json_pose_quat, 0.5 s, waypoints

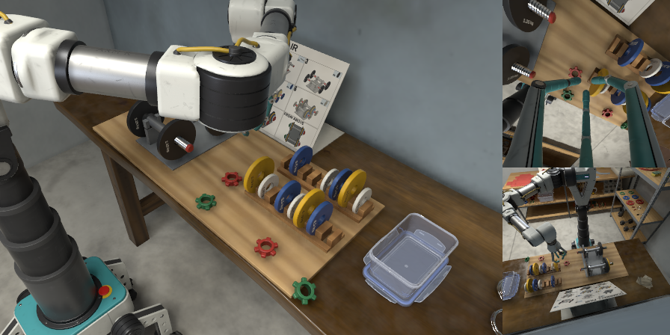R 517 -281 192, 1 0 -100, 0 -100 0, 24, tips 0 -19 200, 16 9 199, -16 9 200. Base. Camera -70 -881 797, 53 53 -66, 71 -71 0
{"arm": {"position": [0.517, -0.281, 0.192], "rotation": [0.001, -1.000, 0.001, -0.003], "gripper": 0.024, "thumb": [0.000, -0.019, 0.200], "index": [0.016, 0.009, 0.199], "middle": [-0.016, 0.009, 0.200]}, "base": [0.000, 0.000, 0.000]}

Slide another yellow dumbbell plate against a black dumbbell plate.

{"arm": {"position": [0.502, -0.342, 0.151], "rotation": [-0.002, -1.000, 0.001, -0.001], "gripper": 0.025, "index": [0.016, 0.010, 0.200]}}
